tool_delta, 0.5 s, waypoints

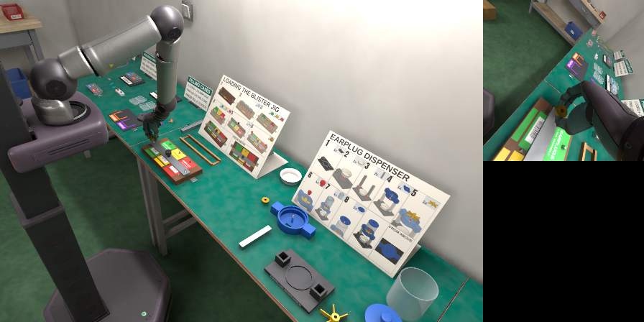R -348 818 1185, 1 100 -1, -72 1 69, 20, tips 15 29 124, 23 64 125, 7 64 125, -10 43 56, -22 42 51. Base. Camera 1683, 3 62 79, 100 -5 0

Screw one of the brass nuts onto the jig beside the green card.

R500500500500500500485t502518494i498488496m500492497r500499500l500500500 B500500500
